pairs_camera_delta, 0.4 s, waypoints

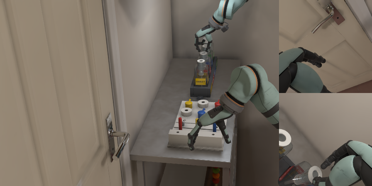R 274 -187 1855, 9 85 51, -97 -4 25, 10, tips 12 23 104, 13 55 105, 5 37 62. L 188 132 1152, 8 90 43, 99 -11 6, 81, tips 13 10 103, 18 -89 104, 3 -89 105. Base. Camera 828, -7 -90 -44

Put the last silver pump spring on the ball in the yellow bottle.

R: position x=-1 y=-22 z=-10 rotation rx=+0.1 ry=+0.0 rz=+0.0 grip=-1 thumb thumb_x=+0 thumb_y=+0 thumb_z=+0 index index_x=+0 index_y=-1 index_z=+0 middle middle_x=+0 middle_y=+0 middle_z=+0 | L: position x=+0 y=+0 z=+0 | base forward=+0 left=+0 turn_left=+0.0
